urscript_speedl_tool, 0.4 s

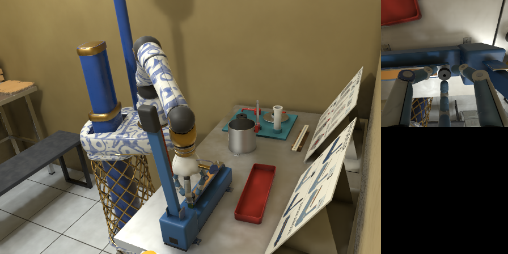R -60 627 795, 0 100 0, -89 0 -46, 34, tips 0 -25 147, 21 12 147, -22 12 146. Base. Camera 1533, -4 45 89, 100 10 0

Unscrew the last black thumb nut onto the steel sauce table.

speedl(in_tool([0.000, 0.000, -0.001, 0.01, -0.01, 1.86]), a=5)
rq_move(211)
set_thumb([0.000, 0.015, 0.000])
set_index([-0.012, -0.007, 0.000])
set_middle([0.008, -0.005, 0.003])
set_base([0.000, 0.000, 0.000])
